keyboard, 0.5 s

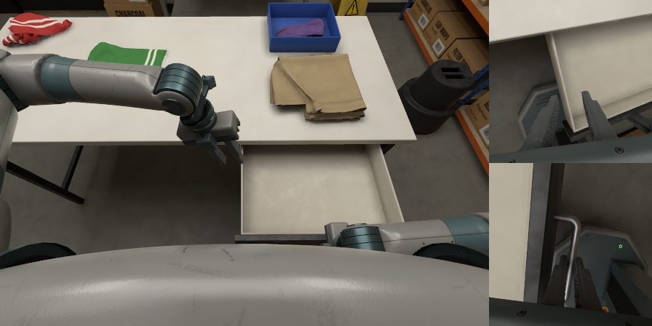R 237 748 67, 0 100 1, 1 1 -100, 12. L -36 550 292, 30 95 -2, 95 -31 -6, 39. Base. Head 0 63. Camera 1460, 0 89 45, 100 0 0

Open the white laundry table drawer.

R> s12 k1 x3
